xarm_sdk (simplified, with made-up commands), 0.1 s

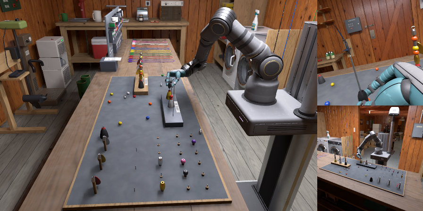R 455 -122 109, 36 80 -48, 93 -34 12, 5, tips 13 26 105, 13 50 106, 6 37 58. Base. Camera 572 907 535, -5 -88 -46, -100 6 0
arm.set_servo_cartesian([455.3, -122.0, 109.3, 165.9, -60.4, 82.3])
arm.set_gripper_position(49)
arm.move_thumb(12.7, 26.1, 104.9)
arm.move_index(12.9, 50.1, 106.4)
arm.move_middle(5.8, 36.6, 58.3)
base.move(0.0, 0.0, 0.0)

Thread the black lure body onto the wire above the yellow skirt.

arm.set_servo_cartesian([455.2, -121.8, 100.0, 165.9, -60.3, 82.3])
arm.set_gripper_position(60)
arm.move_thumb(12.9, 25.4, 104.5)
arm.move_index(13.1, 50.8, 106.3)
arm.move_middle(5.7, 36.6, 59.1)
base.move(0.0, -0.1, 0.0)
